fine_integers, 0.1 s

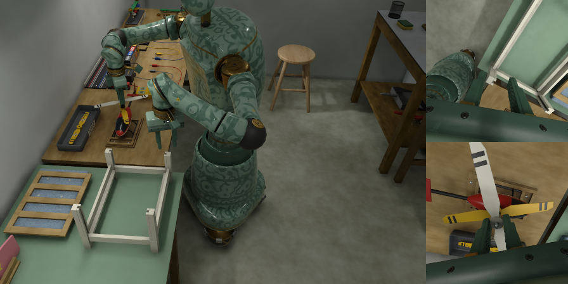R 474 -39 921, 0 1 -100, 2 100 1, 21. L 417 362 983, 0 1 -100, 98 -18 0, 38. Base. Camera 681 1242 1768, -33 -68 -65, -91 42 2
47358,-3937,92116,295,31380,129,2106,41734,36226,98326,-24061,-20048,-139,3755,0,0,0

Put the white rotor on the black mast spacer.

47412,-3921,91965,287,31402,139,3806,41568,35049,98271,-23615,-20566,-127,3755,-5,2,0
